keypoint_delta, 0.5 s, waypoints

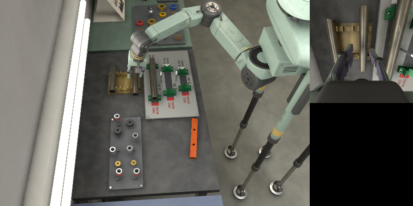R -105 1092 999, -17 98 13, 98 16 6, 44. Base. Camera 1165, -1 80 60, 100 1 0

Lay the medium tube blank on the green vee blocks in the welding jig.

R501544500537505502458493497 B500500500
